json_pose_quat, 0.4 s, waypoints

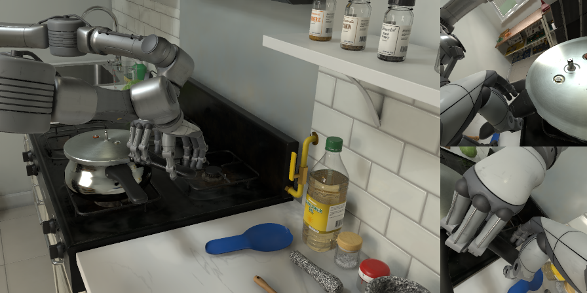R 602 -342 1078, 2 -3 -100, 86 51 0, 56, tips 13 15 134, 25 87 135, 6 87 135, -12 87 131. L 551 -258 1092, 3 -4 -100, 86 51 0, 50, tips 13 -17 134, 25 -83 136, 6 -84 135, -11 -85 132. Base. Camera 189 -1245 1561, 46 80 -39, 87 -48 4
{"right": {"position": [0.602, -0.342, 1.078], "rotation": [0.015, 0.494, 0.869, -0.007], "gripper": 0.056, "thumb": [0.013, 0.015, 0.134], "index": [0.025, 0.087, 0.135], "middle": [0.006, 0.087, 0.135], "ring": [-0.012, 0.087, 0.131]}, "left": {"position": [0.551, -0.258, 1.092], "rotation": [0.023, 0.493, 0.870, -0.013], "gripper": 0.050, "thumb": [0.013, -0.017, 0.134], "index": [0.025, -0.083, 0.136], "middle": [0.006, -0.084, 0.135], "ring": [-0.011, -0.085, 0.132]}, "base": [0.000, 0.000, 0.000]}

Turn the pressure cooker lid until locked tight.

{"right": {"position": [0.602, -0.342, 1.079], "rotation": [-0.006, 0.494, 0.870, -0.005], "gripper": 0.064, "thumb": [0.012, 0.010, 0.134], "index": [0.025, 0.091, 0.135], "middle": [0.006, 0.091, 0.135], "ring": [-0.012, 0.091, 0.131]}, "left": {"position": [0.550, -0.241, 1.135], "rotation": [0.022, 0.403, 0.914, -0.026], "gripper": 0.037, "thumb": [0.014, -0.023, 0.134], "index": [0.025, -0.075, 0.136], "middle": [0.006, -0.076, 0.135], "ring": [-0.011, -0.077, 0.132]}}
